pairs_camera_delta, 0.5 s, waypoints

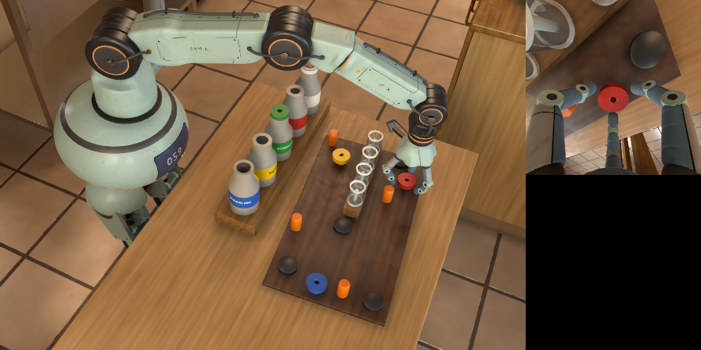R 363 11 1453, -1 65 76, 100 -5 5, 58, tips 0 -37 146, 31 19 146, -32 18 146. Base. Camera 1145, 1 -65 -76

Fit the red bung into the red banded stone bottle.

position x=+0 y=+0 z=+0 grip=-31 thumb thumb_x=+0 thumb_y=+11 thumb_z=-1 index index_x=-8 index_y=-6 index_z=-1 middle middle_x=+10 middle_y=-5 middle_z=-1 | base forward=+0 left=+0 turn_left=+0.0
